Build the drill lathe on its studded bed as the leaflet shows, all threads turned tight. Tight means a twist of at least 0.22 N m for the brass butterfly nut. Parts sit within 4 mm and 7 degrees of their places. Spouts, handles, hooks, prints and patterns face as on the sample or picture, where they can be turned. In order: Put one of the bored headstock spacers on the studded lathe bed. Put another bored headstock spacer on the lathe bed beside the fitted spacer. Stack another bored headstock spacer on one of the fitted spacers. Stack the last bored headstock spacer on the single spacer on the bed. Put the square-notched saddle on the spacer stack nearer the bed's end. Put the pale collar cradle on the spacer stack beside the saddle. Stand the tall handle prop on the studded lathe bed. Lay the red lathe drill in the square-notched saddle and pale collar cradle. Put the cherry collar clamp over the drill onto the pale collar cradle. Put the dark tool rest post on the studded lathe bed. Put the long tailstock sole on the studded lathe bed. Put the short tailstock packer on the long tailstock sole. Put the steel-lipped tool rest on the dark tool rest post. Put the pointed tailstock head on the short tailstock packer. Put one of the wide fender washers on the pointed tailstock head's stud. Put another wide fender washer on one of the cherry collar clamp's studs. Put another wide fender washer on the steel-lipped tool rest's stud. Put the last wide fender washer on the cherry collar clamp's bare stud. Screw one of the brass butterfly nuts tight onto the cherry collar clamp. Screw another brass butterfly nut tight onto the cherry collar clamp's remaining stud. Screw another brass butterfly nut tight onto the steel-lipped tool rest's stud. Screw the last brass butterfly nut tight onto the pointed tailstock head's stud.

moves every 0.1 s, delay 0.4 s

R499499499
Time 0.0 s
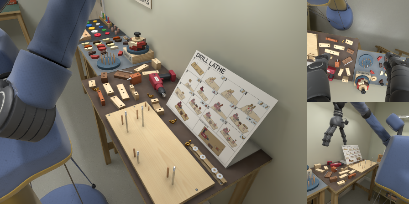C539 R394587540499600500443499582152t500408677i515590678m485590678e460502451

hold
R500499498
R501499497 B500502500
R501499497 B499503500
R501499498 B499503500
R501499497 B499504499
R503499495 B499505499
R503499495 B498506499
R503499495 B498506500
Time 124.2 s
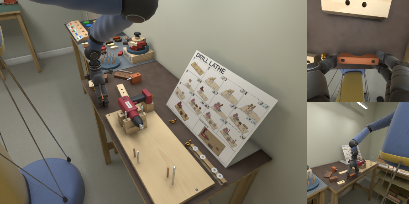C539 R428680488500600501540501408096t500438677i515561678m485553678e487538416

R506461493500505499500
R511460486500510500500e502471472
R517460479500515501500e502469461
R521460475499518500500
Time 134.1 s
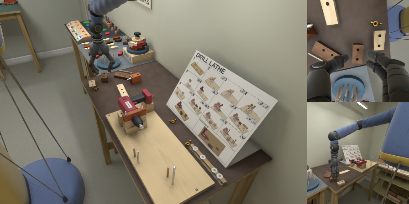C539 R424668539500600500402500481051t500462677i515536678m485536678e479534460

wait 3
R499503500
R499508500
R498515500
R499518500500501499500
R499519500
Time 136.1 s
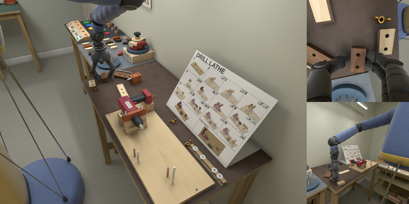C539 R424679539501600500402501482035t500471677i515528678m485528679e477542461

hold
Rt500522492i500482495m500481494
hold
hold
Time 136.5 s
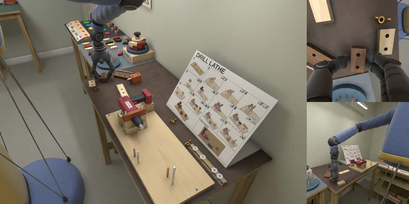C539 R424679539501600500402501482032t500473676i515527678m485527678e477542461

R498494500
R499488500
R500477499e504483498
R501467496
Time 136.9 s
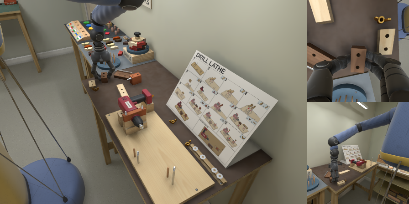C539 R424679539501600500402501482031t500473676i515527678m485527678e477542461

R504461486500499500500
R508460474499498500500
R513462464499498500500
R516464459500498500500e515471455
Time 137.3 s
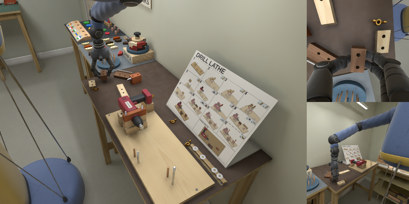C539 R424669538501600501402501482031t500473676i515527678m485527678e478536460

R517466456500497500500e513471452
R516467455499497500500
R516469455499497500500
R517471454499497500500
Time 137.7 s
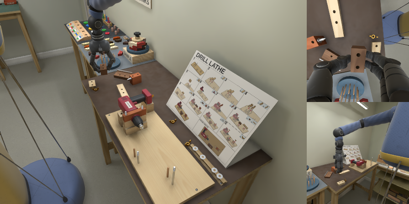C539 R430653522501600501402501479031t500473676i515527678m485527678e485524445

R517477451499497501500e504481440
R518483449499497501500e501485438
R519490448499497500500e498492436
R520494448499497500500e496495434
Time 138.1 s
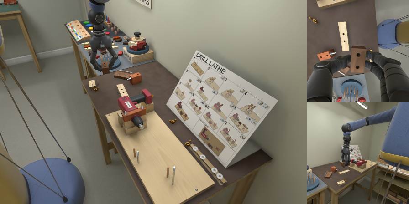C539 R437642506501600501403502475031t500473676i515527678m485527678e489513422

R519498447499497500500e492499432
R519497448499497500500e489496432
R518501447499497500500e485500432
R520498448500497499500e481498433
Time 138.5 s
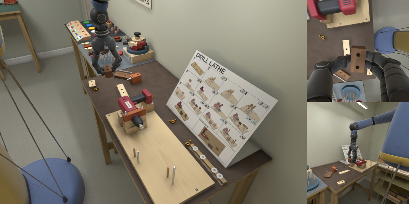C539 R445638484501600501404501471031t500473676i515527678m485527678e488509396

R519500447500497500500
R519498448500497500500
R519499448499497500500
R519499448499497499500
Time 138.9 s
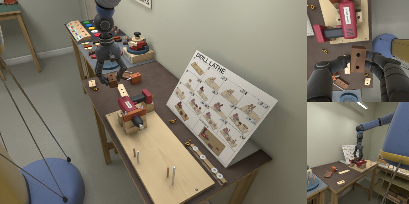C539 R455638458501600501406501466031t500473676i515527678m485527678e482508368

R519499448499497499500e466503442
R519499447499497500500e463503443
R519498448500497500500e460505445
R519499448500497499500e459507449
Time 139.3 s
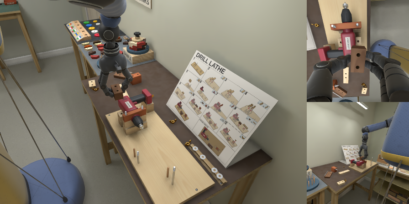C539 R463638439501600501408501462031t500473676i515527678m485527678e471509341

R519499448499497499500e461509455
R520499448499497500500e461509459
R520500449499497500500e461509463
R518503451499497499500e464509468
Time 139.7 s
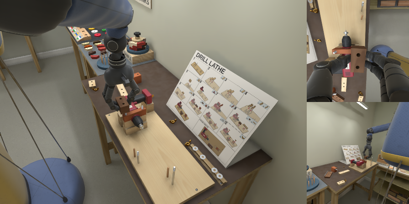C539 R473638414501600501410501457031t500473676i515527678m485527678e454511318

R515510457499498499500e472508477
R512518466
R508522478500499499500
R504522489500499499500
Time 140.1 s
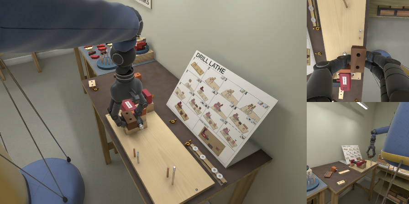C539 R481640392500600501412501453031t500473676i515527678m485527678e439515303

R501519496
R499515500
R498510501
R498505500
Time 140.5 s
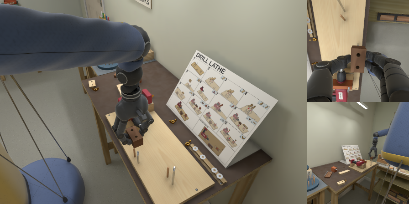C539 R485649384501600501412501452031t500473676i515527678m485527678e434517299

hold
hold
hold
hold
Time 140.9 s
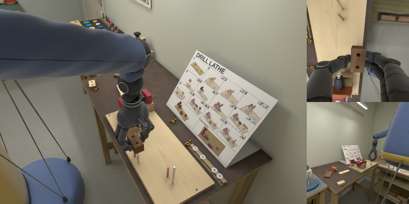C539 R485654384501600500412501452031t500473676i515527678m485527678e436517300

hold
R499498501
hold
R498498501
R498498501
hold
